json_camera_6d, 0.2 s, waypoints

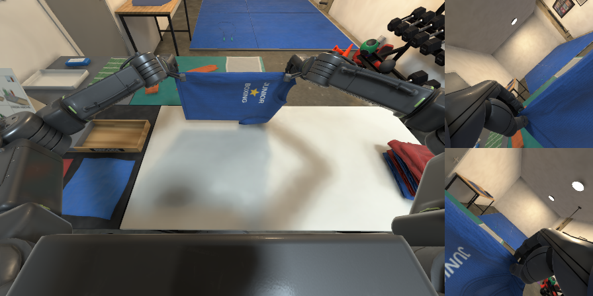R 256 -286 575, 0 8 100, 0 -100 8, 1, tips 14 35 103, 18 49 105, 3 48 105, -11 44 102, -23 45 92. L -181 -287 576, 0 8 100, 0 100 -8, 0, tips 13 -34 103, 17 -47 105, 4 -46 104, -11 -42 102, -23 -44 92. Base. Head 0 57. Camera 621, 0 -55 -84
{"right": {"position": [0.256, -0.286, 0.575], "rotation": [-1.000, -0.002, 0.002, 0.002, -0.997, 0.083], "gripper": 0.001, "thumb": [0.014, 0.035, 0.103], "index": [0.018, 0.049, 0.105], "middle": [0.003, 0.048, 0.105], "ring": [-0.011, 0.044, 0.102], "little": [-0.023, 0.045, 0.092]}, "left": {"position": [-0.181, -0.287, 0.576], "rotation": [1.000, 0.001, -0.001, -0.001, 0.997, -0.081], "gripper": 0.000, "thumb": [0.013, -0.034, 0.103], "index": [0.017, -0.047, 0.105], "middle": [0.004, -0.046, 0.104], "ring": [-0.011, -0.042, 0.102], "little": [-0.023, -0.044, 0.092]}, "base": [0.000, 0.000, 0.000], "head": [-0.001, 0.990]}

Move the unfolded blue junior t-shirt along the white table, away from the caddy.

{"right": {"position": [0.257, -0.249, 0.583], "rotation": [-1.000, -0.002, 0.002, 0.002, -0.997, 0.076], "gripper": 0.000, "thumb": [0.014, 0.042, 0.100], "index": [0.017, 0.043, 0.103], "middle": [0.003, 0.045, 0.104], "ring": [-0.010, 0.044, 0.102], "little": [-0.023, 0.046, 0.092]}, "left": {"position": [-0.181, -0.251, 0.584], "rotation": [1.000, 0.001, -0.001, -0.001, 0.997, -0.073], "gripper": 0.000, "thumb": [0.013, -0.041, 0.101], "index": [0.017, -0.041, 0.103], "middle": [0.004, -0.045, 0.104], "ring": [-0.011, -0.043, 0.102], "little": [-0.023, -0.044, 0.092]}, "base": [0.000, 0.000, 0.000], "head": [-0.002, 0.990]}
